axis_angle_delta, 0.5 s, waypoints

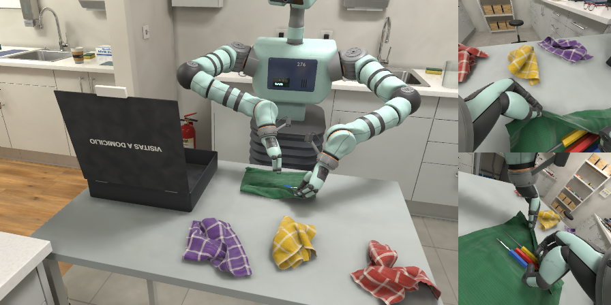R 491 -8 57, -4 16 -99, 97 22 0, 11, tips 14 22 90, 14 56 91, 5 36 62. L 590 58 43, -17 -63 -76, -94 -12 31, 0, tips 8 -35 105, 14 -42 105, 5 -38 53. Base. Camera 1502 36 598, -88 -18 -43, -20 98 1

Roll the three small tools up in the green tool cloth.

right position: 0.2 0.8 -1.0; rotation: -0.80 -0.16 -0.58 2.8; gripper: 1.2; thumb: 0.0 -0.1 0.0; index: 0.0 0.0 0.0; middle: 0.0 -0.1 -0.1
left rotation: 0.36 -0.87 0.34 0.1; thumb: 0.6 -1.5 -0.6; index: 0.3 1.4 -0.6; middle: 0.0 0.0 0.0
base: 0.0 0.0 0.0
